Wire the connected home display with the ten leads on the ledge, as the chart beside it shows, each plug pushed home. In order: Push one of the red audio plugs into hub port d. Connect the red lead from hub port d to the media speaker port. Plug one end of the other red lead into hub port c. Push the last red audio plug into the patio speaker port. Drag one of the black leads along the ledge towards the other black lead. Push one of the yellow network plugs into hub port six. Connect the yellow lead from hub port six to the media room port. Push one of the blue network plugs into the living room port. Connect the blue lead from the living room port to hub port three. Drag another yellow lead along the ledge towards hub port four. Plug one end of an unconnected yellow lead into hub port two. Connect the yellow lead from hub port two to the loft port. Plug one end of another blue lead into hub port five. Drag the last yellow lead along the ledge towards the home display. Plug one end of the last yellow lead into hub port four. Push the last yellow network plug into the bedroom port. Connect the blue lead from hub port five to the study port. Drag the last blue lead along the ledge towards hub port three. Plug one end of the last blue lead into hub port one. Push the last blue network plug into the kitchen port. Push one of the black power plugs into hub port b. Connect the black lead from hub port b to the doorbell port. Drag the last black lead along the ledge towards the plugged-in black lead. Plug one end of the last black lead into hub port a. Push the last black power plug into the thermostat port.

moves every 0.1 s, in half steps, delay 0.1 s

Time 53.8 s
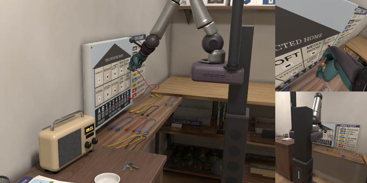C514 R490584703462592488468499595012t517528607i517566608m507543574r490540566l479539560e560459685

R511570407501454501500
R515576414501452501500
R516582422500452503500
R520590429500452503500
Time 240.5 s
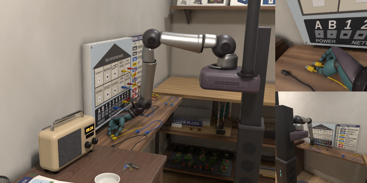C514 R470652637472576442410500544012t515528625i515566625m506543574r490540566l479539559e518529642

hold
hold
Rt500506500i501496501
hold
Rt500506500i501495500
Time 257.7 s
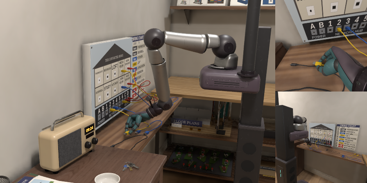C514 R495645633454574451426499567003t516533624i516558626m507545563r490542556l478542551e520528620

R588458587501528499500t503526490i504474488
R560436594499538499500t504528488i504472486
R537418587497544500500t504530487i506471485
R521404575499546501500e515398532
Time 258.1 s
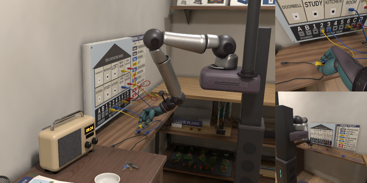C514 R509638647448575460438499578002t516534624i516557625m507545563r490543556l478542551e519523627

R511396563499548501500t504529487e528376513
R500394554499550501500
R490394549499550501500
R482394549500550500500
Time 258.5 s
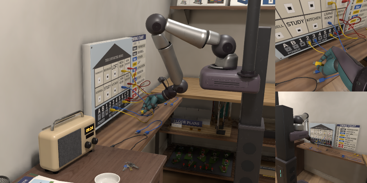C514 R510620658438574475462500593002t516534624i516558625m507545563r490543556l478542551e525501629

R472396549501550501500
R462398550501550501500
R453402553503550503500
R442404555503550503500
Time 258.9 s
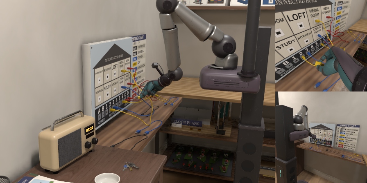C514 R504603667433574495490499600002t516534624i516558625m507545563r490543556l478542551e539480627

R434406556503550503500
R427414554503546503500
R425424551501540501500
R428438545501532501500t503526489i505474487e512492484
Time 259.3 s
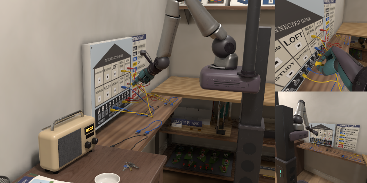C514 R494588678433573515518497598002t516534624i516558625m507545563r490543556l478542551e549471621

R435452539501526501500t503523491i504476490
R446468529501518501500t502515495i503484494m500501499r500501499l500501499
R457480524501512501500t502513496i501486495
R472490517
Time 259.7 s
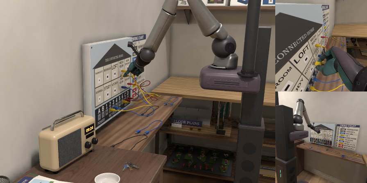C514 R483580684435572525532497595003t516534624i517558626m507545562r490543556l478542550e548472621

R485494510m500500501
hold
R501498501
hold
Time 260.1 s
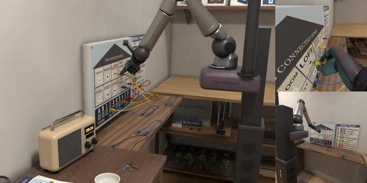C514 R479580686436572526534496594003t516533624i516558626m507546563r490543555l478543550e547472622

hold
hold
hold
hold
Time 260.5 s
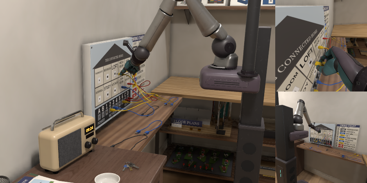C514 R479580686436572526534496594003t516533624i516558626m507546563r490543555l478543550e547472622

hold
hold
hold
hold
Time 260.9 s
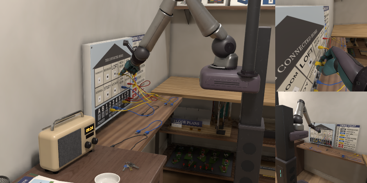C514 R480580686436572526534496594003t516533624i516558626m507546563r490543555l478543550e547472622

hold
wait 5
R496498504500502494500
R487496506501502489500t501512496i502487495l500499501
R484496506501502489500t501511497i502489496
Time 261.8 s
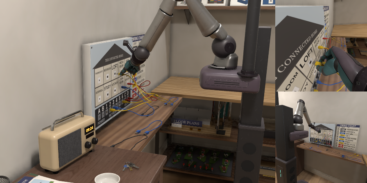C514 R479580686437573526534496594003t516533624i516558626m507546563r490543555l478543550e547472623

R486498505t501510497
R493498504t501509497i502490497
R493500504
R494498505i501491497
